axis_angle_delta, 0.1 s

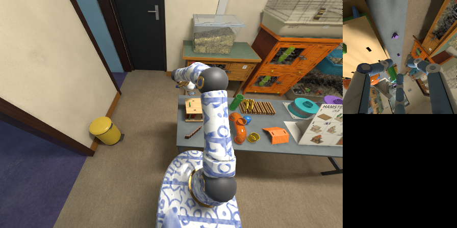R 674 19 189, 37 -57 -73, 66 -39 64, 36, tips 0 -26 147, 23 13 146, -23 13 146. Base. Camera 12 156 783, 58 4 -81, 7 -100 0

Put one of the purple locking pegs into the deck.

position: 3.6 -3.6 -1.7; rotation: 0.77 0.45 0.45 16.3; gripper: 3.7; index: 0.0 0.0 0.0; middle: 0.0 0.0 0.0
base: 0.0 0.0 0.0
